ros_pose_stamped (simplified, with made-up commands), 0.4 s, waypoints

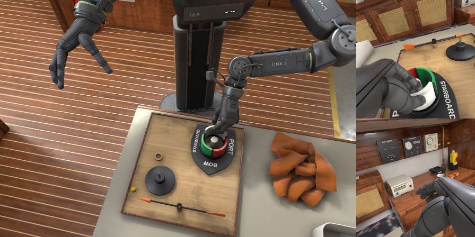R 484 -347 412, 74 22 -63, 35 -93 10, 81, tips 13 -10 103, 18 89 104, 3 90 105, -11 90 102, -24 88 86. L 449 -41 84, 6 -41 -91, -100 -3 -5, 0, tips 13 -31 104, 19 -44 105, 6 -45 105, -9 -35 47, -18 -35 42. Base. Camera 878 -192 842, -53 5 -85, 11 99 -1
right_pose: {position: {x: 0.4835, y: -0.3469, z: 0.4115}, orientation: {x: -0.885, y: -0.184, z: -0.426, w: 0.033}}
right_gripper: {position: 0.0806}
right_thumb: {thumb_x: 0.0125, thumb_y: -0.0104, thumb_z: 0.1033}
right_index: {index_x: 0.0178, index_y: 0.0890, index_z: 0.1043}
right_middle: {middle_x: 0.0033, middle_y: 0.0896, middle_z: 0.1053}
right_ring: {ring_x: -0.0106, ring_y: 0.0899, ring_z: 0.1022}
right_little: {little_x: -0.0237, little_y: 0.0878, little_z: 0.0858}
left_pose: {position: {x: 0.4488, y: -0.0408, z: 0.0839}, orientation: {x: 0.698, y: -0.684, z: 0.170, w: 0.128}}
left_gripper: {position: 0.0005}
left_thumb: {thumb_x: 0.0128, thumb_y: -0.0315, thumb_z: 0.1040}
left_index: {index_x: 0.0188, index_y: -0.0443, index_z: 0.1052}
left_middle: {middle_x: 0.0055, middle_y: -0.0449, middle_z: 0.1049}
left_ring: {ring_x: -0.0087, ring_y: -0.0352, ring_z: 0.0473}
left_little: {little_x: -0.0183, little_y: -0.0351, little_z: 0.0425}
base: {forward: 0.0000, left: 0.0000, turn_left: 0.000}

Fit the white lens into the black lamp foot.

right_pose: {position: {x: 0.4835, y: -0.3468, z: 0.4115}, orientation: {x: -0.885, y: -0.184, z: -0.427, w: 0.033}}
left_pose: {position: {x: 0.4494, y: -0.0410, z: 0.0725}, orientation: {x: 0.699, y: -0.682, z: 0.170, w: 0.127}}
left_gripper: {position: 0.0000}
left_thumb: {thumb_x: 0.0128, thumb_y: -0.0455, thumb_z: 0.0990}
left_index: {index_x: 0.0175, index_y: -0.0364, index_z: 0.1020}
left_middle: {middle_x: 0.0044, middle_y: -0.0388, middle_z: 0.1016}
left_ring: {ring_x: -0.0087, ring_y: -0.0362, ring_z: 0.0463}
left_little: {little_x: -0.0180, little_y: -0.0352, little_z: 0.0423}
